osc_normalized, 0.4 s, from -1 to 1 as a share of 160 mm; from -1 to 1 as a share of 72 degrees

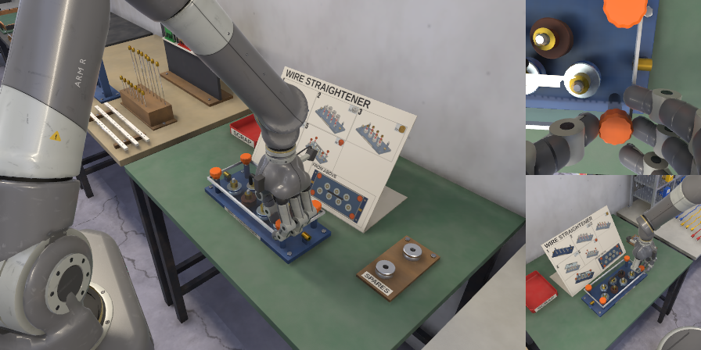R 502 160 92, 0 0 -100, 19 -98 0, 27, tips 0 -24 175, 30 17 176, 0 26 178, -30 17 176. Base. Camera 161 -420 725, 37 71 -60, 87 -48 -4

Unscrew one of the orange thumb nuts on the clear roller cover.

[0.000, 0.000, 0.000, 0.001, 0.003, 0.717, 0.84, 0.000, 0.000, 0.000, 0.000, 0.000, 0.000, 0.000, 0.000, 0.000, 0.000, 0.000, 0.000, 0.000, 0.000, 0.000]
